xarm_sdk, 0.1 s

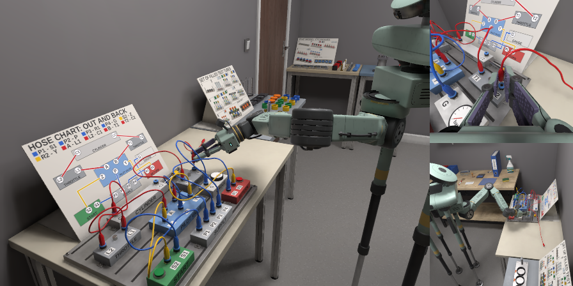R 806 -89 101, 88 18 -43, 21 -98 0, 11. Base. Camera 743 890 579, 0 -92 -40, -100 1 -3
arm.set_servo_cartesian([806.0, -88.6, 101.4, 179.5, -64.5, 12.4])
arm.set_gripper_position(77)
base.move(0.0, 0.0, 0.0)

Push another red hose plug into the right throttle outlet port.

arm.set_servo_cartesian([804.4, -91.0, 97.4, 179.6, -64.4, 12.3])
arm.set_gripper_position(0)
